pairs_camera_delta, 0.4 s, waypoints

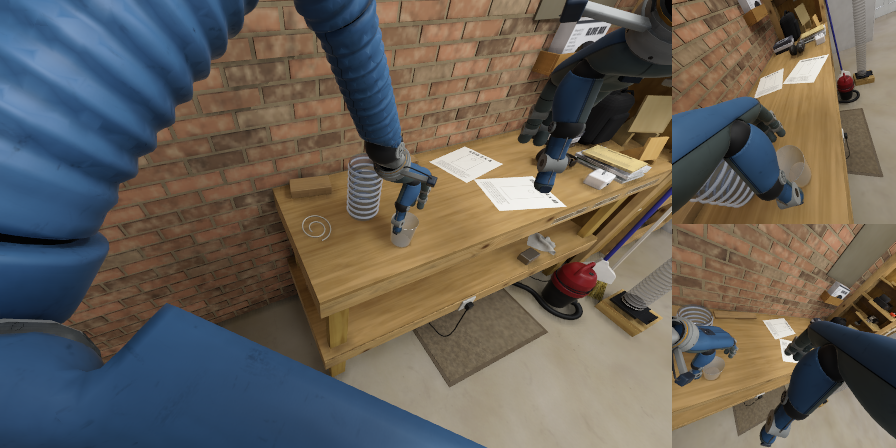R 386 -133 497, 0 72 69, 38 -64 67, 154, tips 26 -17 196, 37 167 199, 7 168 200, -22 168 194. L 227 -32 822, 6 75 66, -60 55 -58, 119, tips 27 -3 198, 37 -148 200, 7 -148 200, -22 -147 194. Camera 673, 0 -72 -69

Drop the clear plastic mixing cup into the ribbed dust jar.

R: position x=+0 y=+0 z=+1 rotation rx=+0.0 ry=+0.0 rz=+0.0 | L: position x=+1 y=+25 z=+27 rotation rx=+0.2 ry=+0.1 rz=-0.1 grip=-6 thumb thumb_x=+0 thumb_y=-4 thumb_z=+0 index index_x=+0 index_y=+3 index_z=+0 middle middle_x=+0 middle_y=+3 middle_z=+0 ring ring_x=+0 ring_y=+1 ring_z=+0
